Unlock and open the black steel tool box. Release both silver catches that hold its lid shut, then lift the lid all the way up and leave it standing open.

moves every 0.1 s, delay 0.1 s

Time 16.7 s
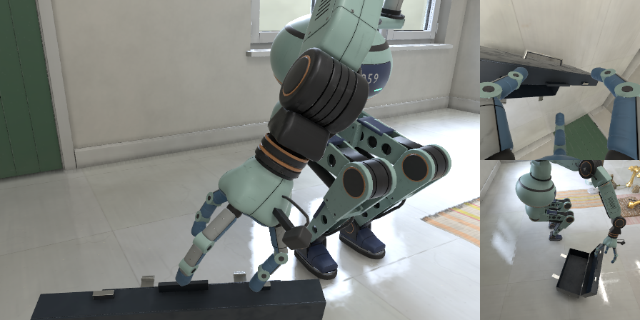C520 R493570355450587498413450504117t500432647i557533647m443533647e550456414

R518471525t500488501i514508500m486508500
R516481524
R511490518t500495500
R506496510t500497499
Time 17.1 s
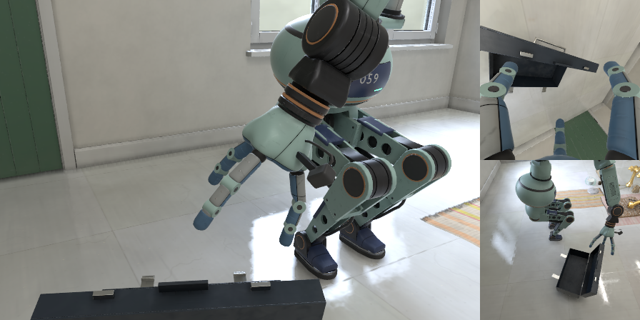C520 R499561365450587499413450504142t500420647i571541647m429541647e555439415

hold
hold
hold
hold
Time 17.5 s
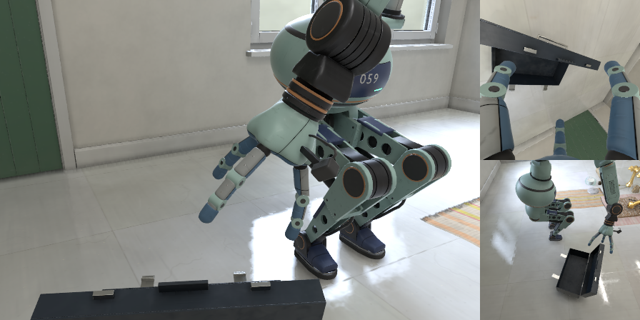C520 R500560366450587499413450504142t500418646i571541647m429541647e555439415

hold
hold
hold
hold
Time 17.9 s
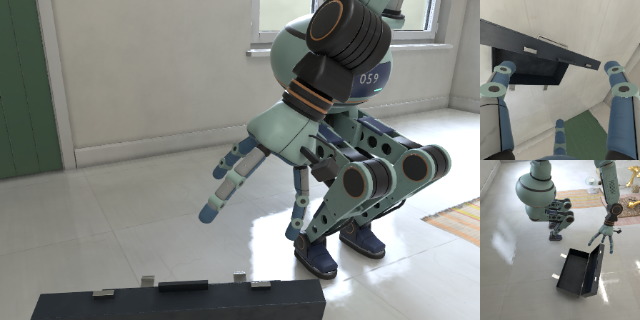C520 R500560366450587499413450504142t500418646i571541647m429541647e555439415

hold
hold
hold
hold
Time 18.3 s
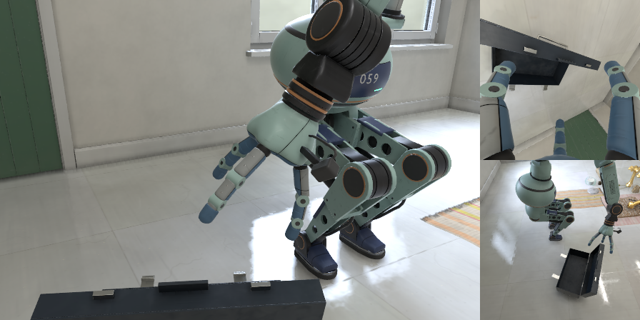C520 R500560366450587499413450504142t500418646i571541647m429541647e555439415

done
